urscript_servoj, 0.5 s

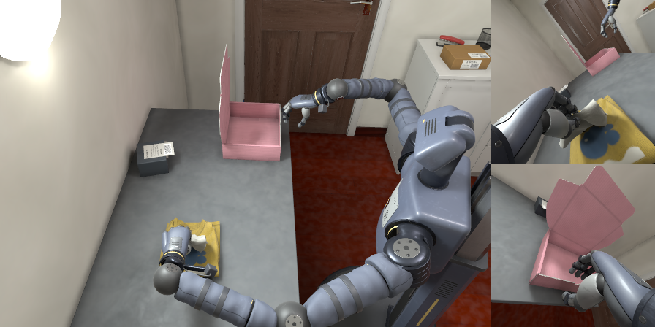R joints 91 71 -71 122 65 -77 52, 524 -287 965, 17 0 -99, 98 1 17, 39, tips 15 20 124, 21 74 125, 4 74 125, -13 75 122, -28 76 109. L joints 73 49 -52 51 126 -77 -71, 658 328 913, 20 -44 -88, -36 80 -48, 0, tips 16 -42 123, 22 -56 126, 4 -53 125, -13 -49 122, -28 -50 110. Torso joints 534. Base. Camera 255 853 1879, 27 -66 -70, -92 -39 1
servoj([1.5958, 1.2317, -1.2335, 2.1366, 1.1355, -1.3502, 0.9023]) # right
rq_move(151) # right
set_thumb([0.015, 0.020, 0.124]) # right
set_index([0.021, 0.074, 0.125]) # right
set_middle([0.004, 0.074, 0.125]) # right
set_ring([-0.013, 0.075, 0.122]) # right
set_little([-0.028, 0.076, 0.109]) # right
servoj([1.2739, 0.8512, -0.9044, 0.8924, 2.2053, -1.3464, -1.2322]) # left
rq_move(255) # left
set_thumb([0.016, -0.042, 0.123]) # left
set_index([0.022, -0.056, 0.126]) # left
set_middle([0.004, -0.053, 0.125]) # left
set_ring([-0.013, -0.049, 0.122]) # left
set_little([-0.028, -0.050, 0.110]) # left
set_torso([0.534])
set_base([0.000, 0.000, 0.0000])

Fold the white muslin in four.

set_index([0.021, 0.073, 0.125]) # right
set_middle([0.004, 0.073, 0.125]) # right
servoj([1.2630, 0.8283, -0.8787, 0.7510, 2.2168, -1.4192, -1.3391]) # left
set_thumb([0.017, -0.056, 0.117]) # left
set_index([0.020, -0.043, 0.121]) # left
set_middle([0.004, -0.050, 0.123]) # left
set_ring([-0.013, -0.050, 0.122]) # left
set_little([-0.028, -0.051, 0.110]) # left
set_base([0.000, 0.000, -0.0001])
